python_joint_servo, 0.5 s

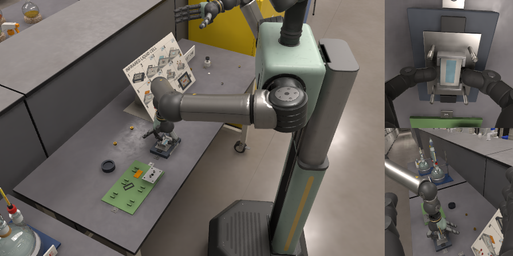R joints -14 44 69 134 -72 34 171, 401 -340 495, 66 74 -7, 74 -67 -5, 126, tips 0 -75 145, 23 74 147, 0 74 147, -23 74 147. L joints 81 -6 -110 69 -69 -2 142, 491 -84 29, -1 0 -100, -91 42 0, 27, tips 0 24 128, 23 -97 134, 0 -21 130, -23 -99 132. Torso joints 794. Base. Camera 284 1030 1146, 6 -74 -67, -100 -8 0
right.servo_j([-0.246, 0.771, 1.208, 2.333, -1.251, 0.600, 2.985])
right.gripper.move(0.126)
right.move_thumb(0.000, -0.075, 0.145)
right.move_index(0.023, 0.074, 0.147)
right.move_middle(0.000, 0.074, 0.147)
right.move_ring(-0.023, 0.074, 0.147)
left.servo_j([1.407, -0.107, -1.918, 1.210, -1.202, -0.033, 2.480])
left.gripper.move(0.027)
left.move_thumb(0.000, 0.024, 0.128)
left.move_index(0.023, -0.097, 0.134)
left.move_middle(0.000, -0.021, 0.130)
left.move_ring(-0.023, -0.099, 0.132)
torso.move(0.794)
base.move(0.000, 0.000, 0.000)

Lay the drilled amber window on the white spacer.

left.servo_j([1.415, -0.101, -1.911, 1.224, -1.209, -0.033, 2.486])
left.gripper.move(0.030)
left.move_thumb(0.000, 0.026, 0.128)
left.move_index(0.023, -0.102, 0.129)
left.move_middle(0.000, -0.024, 0.130)
left.move_ring(-0.023, -0.102, 0.129)
